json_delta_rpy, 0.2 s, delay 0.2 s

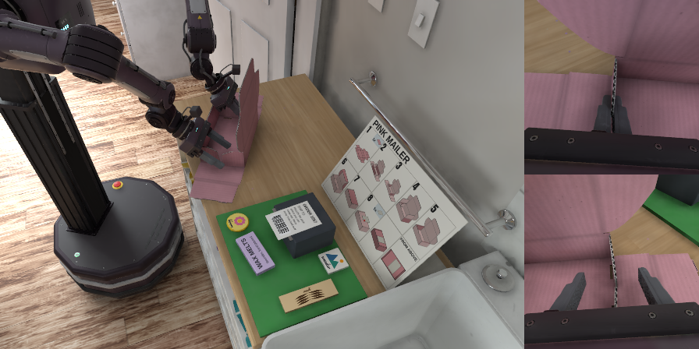R 533 -82 42, 79 2 -62, 2 -100 0, 73. L 544 127 22, 59 1 -80, 1 -100 0, 2. Base. Camera 810 -889 885, -13 66 -74, 98 20 0

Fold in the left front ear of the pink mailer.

{"right": {"position": {"x": 0.8, "y": 0.2, "z": 0.6}, "rotation": {"roll": 0.1, "pitch": 0.2, "yaw": 0.0}, "grip": 0.30}, "left": {"grip": 0.00}}
